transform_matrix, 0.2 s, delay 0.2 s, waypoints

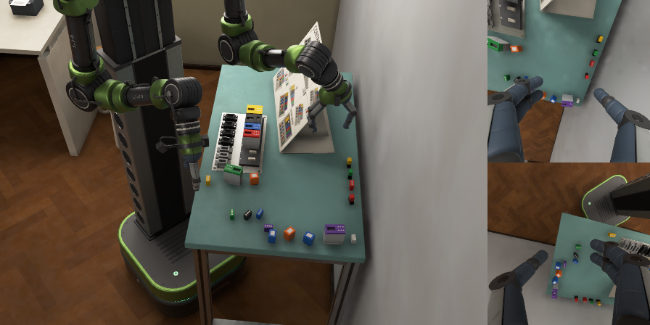R 394 -151 271, 0 0 -100, -91 43 0, 64, tips 0 -41 145, 12 40 146, -12 40 146. L 488 268 279, 3 -2 -100, 60 80 0, 77, tips 0 48 145, 12 -47 147, -12 -47 146. Base. Camera 1193 -630 1303, -53 43 -73, 63 78 1
right matrix: -0.425 -0.905 -0.003 0.394 -0.905 0.425 0.002 -0.151 -0.001 0.004 -1.000 0.271; gripper: 0.064; thumb: 0.000 -0.041 0.145; index: 0.012 0.040 0.146; middle: -0.012 0.040 0.146
left matrix: -0.802 0.596 0.030 0.488 0.596 0.803 -0.021 0.268 -0.037 0.001 -0.999 0.279; gripper: 0.077; thumb: 0.000 0.048 0.145; index: 0.012 -0.047 0.147; middle: -0.012 -0.047 0.146
base: 0.000 0.000 0.000

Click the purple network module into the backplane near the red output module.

right matrix: -0.418 -0.909 -0.002 0.393 -0.909 0.418 -0.003 -0.151 0.003 0.001 -1.000 0.271
left matrix: -0.811 0.584 0.004 0.544 0.584 0.811 -0.003 0.230 -0.005 0.000 -1.000 0.231; index: 0.012 -0.047 0.146
